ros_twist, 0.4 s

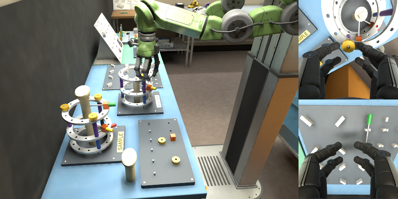R 469 -333 74, 0 0 -100, -3 100 0, 24, tips 18 -20 147, 18 20 147, -18 20 146, -18 -20 146. L 472 67 176, 1 0 -100, -58 -81 0, 34, tips 19 25 147, 18 -25 147, -18 -24 146, -18 24 146. Base. Camera 524 857 564, -6 -84 -54, -100 8 0

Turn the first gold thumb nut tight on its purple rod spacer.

right_twist: {linear: {x: 0.000, y: 0.000, z: 0.000}, angular: {x: 0.00, y: 0.00, z: 0.00}}
right_gripper: {position: 0.024}
right_thumb: {thumb_x: 0.000, thumb_y: 0.000, thumb_z: 0.000}
right_index: {index_x: 0.000, index_y: 0.000, index_z: 0.000}
right_middle: {middle_x: 0.000, middle_y: 0.000, middle_z: 0.000}
right_ring: {ring_x: 0.000, ring_y: 0.000, ring_z: 0.000}
left_twist: {linear: {x: -0.007, y: -0.022, z: -0.003}, angular: {x: -0.02, y: 0.01, z: 1.34}}
left_gripper: {position: 0.023}
left_thumb: {thumb_x: 0.000, thumb_y: -0.015, thumb_z: 0.000}
left_index: {index_x: 0.000, index_y: 0.013, index_z: 0.000}
left_middle: {middle_x: 0.000, middle_y: 0.013, middle_z: 0.000}
left_ring: {ring_x: 0.000, ring_y: -0.010, ring_z: 0.000}
cmd_vel: {linear: {x: 0.000, y: 0.000}, angular: {z: 0.000}}
